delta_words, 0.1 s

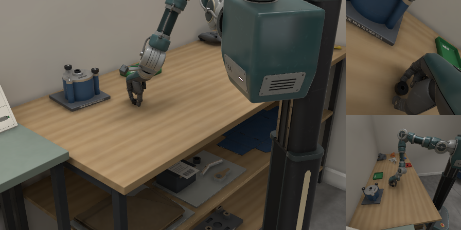R -134 716 1527, -1 100 1, -55 -1 84, 18, tips 15 23 124, 15 69 126, 6 43 74, -10 40 66, -21 39 60. Base. Camera 731, 0 45 89, 100 -1 0

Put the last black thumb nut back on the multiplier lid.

R right 0 close 5t500503500i500494500m500501500r500500499l501500500 B500500500
